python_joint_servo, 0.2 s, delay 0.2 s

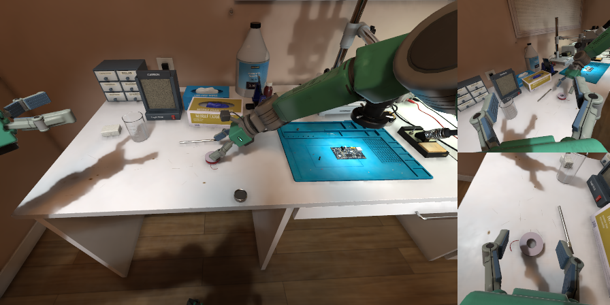R joints 107 -5 31 69 36 -34 73, 583 98 63, 1 75 -66, 100 -1 0, 81. L joints 119 110 62 140 82 11 5, 427 376 293, 84 -53 -7, -53 -85 6, 116. Torso joints 231. Base. Camera 124 12 489, 71 7 -70, 9 -100 0
right.servo_j([1.873, -0.094, 0.547, 1.202, 0.636, -0.585, 1.272])
right.gripper.move(0.081)
left.servo_j([2.081, 1.916, 1.086, 2.448, 1.438, 0.197, 0.081])
left.gripper.move(0.116)
torso.move(0.231)
base.move(0.000, 0.000, 0.000)

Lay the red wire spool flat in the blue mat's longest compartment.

right.servo_j([1.831, -0.125, 0.535, 1.151, 0.632, -0.585, 1.279])
left.servo_j([2.082, 1.915, 1.085, 2.448, 1.436, 0.198, 0.084])
